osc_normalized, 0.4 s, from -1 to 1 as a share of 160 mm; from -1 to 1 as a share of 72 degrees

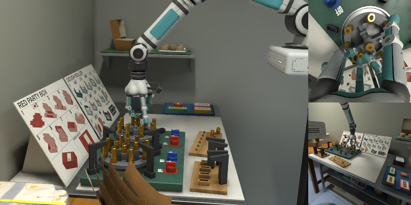R 684 62 128, 0 0 -100, 99 14 0, 13, tips 0 -14 147, 95 -31 143, 9 12 147, -8 11 146, -100 -33 140. Base. Camera 497 1464 525, 9 -97 -24, -100 -9 2

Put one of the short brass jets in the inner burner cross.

[-0.001, 0.003, -0.062, 0.000, 0.000, 0.000, 1.00, 0.000, 0.000, 0.000, 0.000, 0.000, 0.000, 0.000, 0.000, 0.000, 0.000, 0.000, 0.000, 0.000, 0.000, 0.000, 0.000, 0.000, 0.000]
